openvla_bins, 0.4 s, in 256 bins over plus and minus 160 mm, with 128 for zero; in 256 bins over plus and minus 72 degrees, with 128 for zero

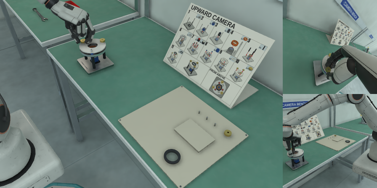R -279 -262 1169, 7 74 67, 99 0 -11, 19, tips 13 46 176, 36 84 177, 10 89 178, -15 61 80, -31 60 72. Camera 720, 0 -73 -68

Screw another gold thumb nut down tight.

128 128 128 128 128 128 58 133 123 129 127 134 128 127 130 128 128 125 136 128 126 135
